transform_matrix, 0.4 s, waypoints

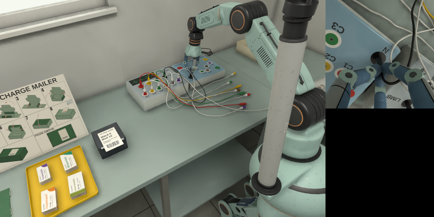R 600 -3 100, -3 13 -99, -11 99 13, 1, tips 0 -5 146, 9 6 147, -7 5 147. Base. Camera -297 667 785, 67 -35 -65, -51 -86 -6
matrix: -0.994 -0.108 -0.029 0.600 -0.111 0.985 0.129 -0.003 0.014 0.131 -0.991 0.100; gripper: 0.001; thumb: 0.000 -0.005 0.146; index: 0.009 0.006 0.147; middle: -0.007 0.005 0.147
base: 0.000 0.000 0.000

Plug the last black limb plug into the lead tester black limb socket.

matrix: -0.995 -0.099 -0.029 0.598 -0.102 0.985 0.138 -0.002 0.015 0.140 -0.990 0.080; gripper: 0.000; thumb: 0.000 0.003 0.142; index: -0.005 -0.003 0.139; middle: 0.007 -0.004 0.139
